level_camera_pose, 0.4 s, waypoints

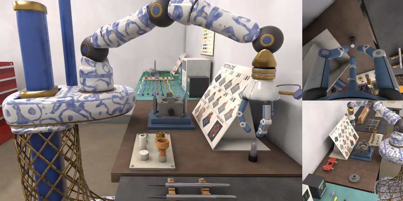R 309 234 597, 0 100 1, -88 0 -48, 27, tips 0 -21 146, 18 11 147, -18 11 147. Base. Camera 337, 0 24 97, 100 1 0
R577558399500600501412500452027t500500500i500500500m500500500 B500500500

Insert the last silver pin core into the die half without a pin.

R577572399500600500412500453027
